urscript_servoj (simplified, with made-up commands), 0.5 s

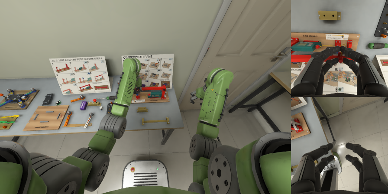R joints 22 -24 88 57 127 140 -150, 484 -356 171, 19 -7 -98, -27 -96 1, 32, tips 19 -24 147, 18 24 147, -18 24 147, -18 -24 146. L joints -17 17 45 57 123 141 52, 603 54 146, 17 0 -99, -1 100 0, 0, tips 19 7 146, 18 -6 146, -18 -9 146, -18 17 147. Torso joints 724. Base. Head -2 54. Camera 107 -3 741, 59 -2 -81, -3 -100 0
right: servoj([0.3793, -0.4141, 1.5301, 0.9872, 2.2107, 2.4404, -2.6130])
right: rq_move(191)
right: set_thumb([0.019, -0.024, 0.147])
right: set_index([0.018, 0.024, 0.147])
right: set_middle([-0.018, 0.024, 0.147])
right: set_ring([-0.018, -0.024, 0.146])
left: servoj([-0.2913, 0.2914, 0.7793, 1.0023, 2.1407, 2.4528, 0.9046])
left: rq_move(255)
left: set_thumb([0.019, 0.007, 0.146])
left: set_index([0.018, -0.006, 0.146])
left: set_middle([-0.018, -0.009, 0.146])
left: set_ring([-0.018, 0.017, 0.147])
set_torso([0.724])
set_base([0.000, 0.000, 0.0000])
set_head([-0.0300, 0.9379])

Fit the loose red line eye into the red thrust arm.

right: set_thumb([0.019, -0.024, 0.146])
right: set_index([0.018, 0.023, 0.147])
right: set_ring([-0.018, -0.023, 0.146])
left: servoj([-0.2909, 0.2915, 0.7584, 1.0113, 2.1580, 2.4299, 0.9219])
left: set_thumb([0.019, 0.005, 0.145])
left: set_index([0.018, -0.002, 0.144])
left: set_middle([-0.018, -0.005, 0.144])
left: set_ring([-0.018, 0.012, 0.145])
